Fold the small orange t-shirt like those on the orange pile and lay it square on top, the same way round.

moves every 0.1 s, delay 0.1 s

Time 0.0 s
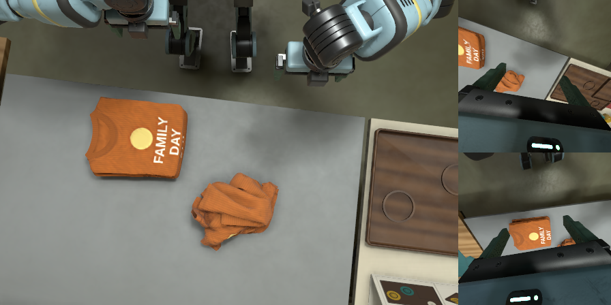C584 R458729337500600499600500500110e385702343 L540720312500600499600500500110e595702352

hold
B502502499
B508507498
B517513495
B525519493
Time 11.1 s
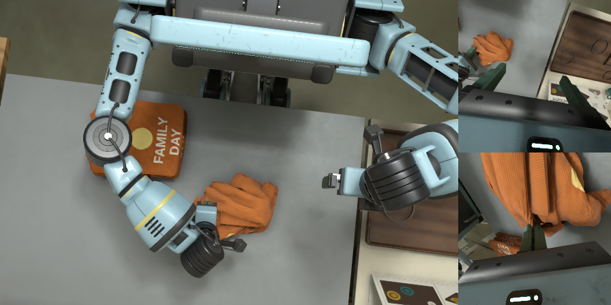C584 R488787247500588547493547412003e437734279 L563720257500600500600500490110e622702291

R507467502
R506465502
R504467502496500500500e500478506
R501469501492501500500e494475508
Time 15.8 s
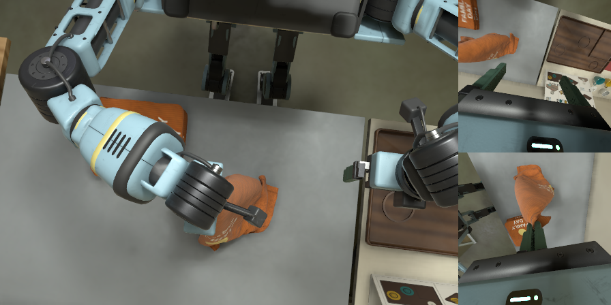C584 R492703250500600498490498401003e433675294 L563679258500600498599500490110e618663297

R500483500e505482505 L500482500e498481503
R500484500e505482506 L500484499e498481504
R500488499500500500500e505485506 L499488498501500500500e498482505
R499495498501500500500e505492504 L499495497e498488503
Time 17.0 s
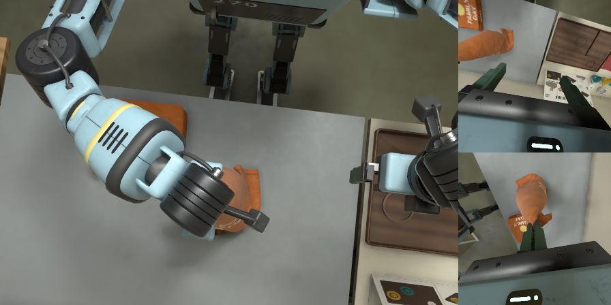C584 R492694250500600500490500401003e436666297 L563670257500600500600500490110e617652299

hold
hold
hold
hold
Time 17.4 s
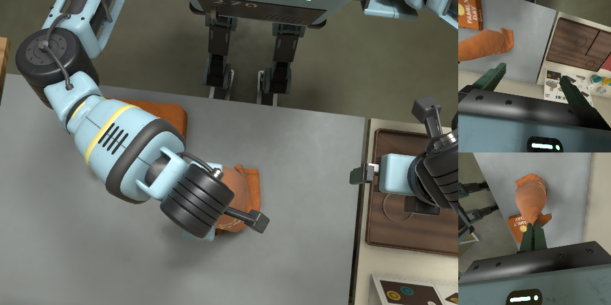C584 R492694250500600500490500401003e436666297 L563670257500600500600500490110e617652299

hold
hold
hold
hold
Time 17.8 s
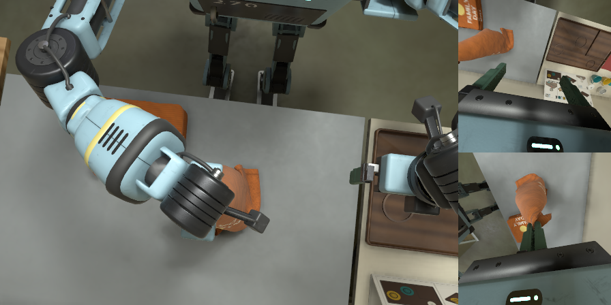C584 R492694250500600500490500401003e436666297 L563670257500600500599500490110e617652299

hold
hold
hold
hold
hold
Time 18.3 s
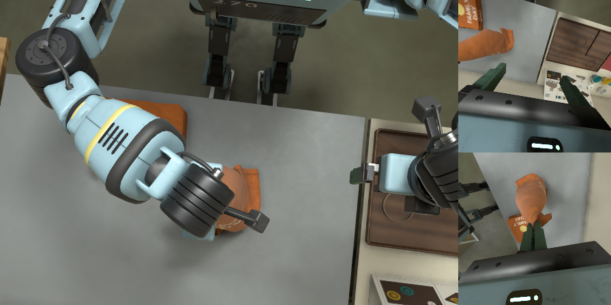C584 R492694250500600500490500401003e436666297 L563670257500600499599500490110e617652299

hold
hold
hold
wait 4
R501496501500502499500
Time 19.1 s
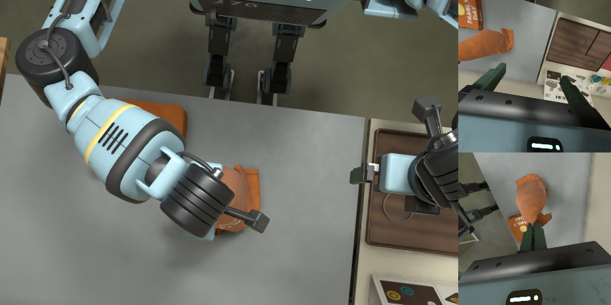C584 R492694250500600500490500401003e436666297 L563670257500600499599500490110e617652299

R502492502500505498500e500492503
R503488503499508498500e500490504
R504484503499510497500e500489505
R506482503499512496500e501491504
